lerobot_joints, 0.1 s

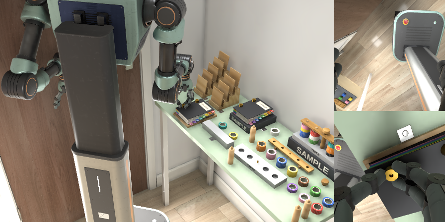R joints -5 -4 93 -3 -88 65, 385 -216 60, 0 0 -100, 42 -91 0, 6, tips 0 -12 145, 12 11 147, -12 11 146. L joints -53 1 136 0 -83 90, 140 242 138, -1 1 -100, -2 -100 -1, 126, tips 0 75 145, 12 -74 147, -12 -74 147. Torso joints 911. Base. Camera -1226 -571 1206, 78 21 -58, 25 -97 -2
{"right_j1.pos": -5.2, "right_j2.pos": -3.5, "right_j3.pos": 92.6, "right_j4.pos": -3.3, "right_j5.pos": -87.6, "right_j6.pos": 65.2, "right_grip.pos": 5, "right_thumb_x.pos": 0.0, "right_thumb_y.pos": -12.0, "right_thumb_z.pos": 145.0, "right_index_x.pos": 11.5, "right_index_y.pos": 11.4, "right_index_z.pos": 146.5, "right_middle_x.pos": -11.5, "right_middle_y.pos": 10.5, "right_middle_z.pos": 145.9, "left_j1.pos": -53.1, "left_j2.pos": 1.3, "left_j3.pos": 135.6, "left_j4.pos": 0.3, "left_j5.pos": -82.8, "left_j6.pos": 89.8, "left_grip.pos": 100, "left_thumb_x.pos": 0.0, "left_thumb_y.pos": 75.1, "left_thumb_z.pos": 145.4, "left_index_x.pos": 11.5, "left_index_y.pos": -74.1, "left_index_z.pos": 146.5, "left_middle_x.pos": -11.5, "left_middle_y.pos": -74.1, "left_middle_z.pos": 146.5, "t1.pos": 910.6, "forward.pos": 0.0, "left.pos": 0.0, "turn_left.pos": 0.0}

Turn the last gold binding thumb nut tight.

{"right_j1.pos": -4.7, "right_j2.pos": -3.6, "right_j3.pos": 92.2, "right_j4.pos": -3.5, "right_j5.pos": -88.0, "right_j6.pos": 95.0, "right_grip.pos": 0, "right_thumb_x.pos": 0.0, "right_thumb_y.pos": -4.1, "right_thumb_z.pos": 142.0, "right_index_x.pos": 11.5, "right_index_y.pos": 4.4, "right_index_z.pos": 143.5, "right_middle_x.pos": -11.5, "right_middle_y.pos": 5.5, "right_middle_z.pos": 143.9, "left_j1.pos": -53.1, "left_j2.pos": 1.4, "left_j3.pos": 135.6, "left_j4.pos": 0.3, "left_j5.pos": -82.8, "left_j6.pos": 89.8, "left_grip.pos": 100, "left_thumb_x.pos": 0.0, "left_thumb_y.pos": 75.2, "left_thumb_z.pos": 145.4, "left_index_x.pos": 11.5, "left_index_y.pos": -74.1, "left_index_z.pos": 146.5, "left_middle_x.pos": -11.5, "left_middle_y.pos": -74.1, "left_middle_z.pos": 146.5, "t1.pos": 910.6, "forward.pos": 0.0, "left.pos": -0.1, "turn_left.pos": 0.0}
